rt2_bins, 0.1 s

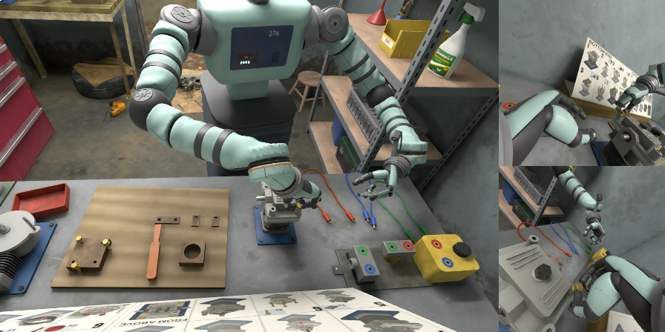R 561 -43 158, 0 0 -100, 12 99 0, 8, tips 14 25 90, 15 55 92, 5 36 62. L 542 135 156, -20 -95 -26, -98 21 0, 12, tips 13 -22 104, 13 -56 105, 5 -37 62. Base. Camera 871 -292 678, -65 24 -72, 29 96 6

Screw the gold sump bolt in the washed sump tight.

0 128 128 128 128 128 132 253 128 129 128 128 127 128 128 128 128 128 128 128 128 128 128 217 128 128 128 128 128 128 128 128 128 128 128 128
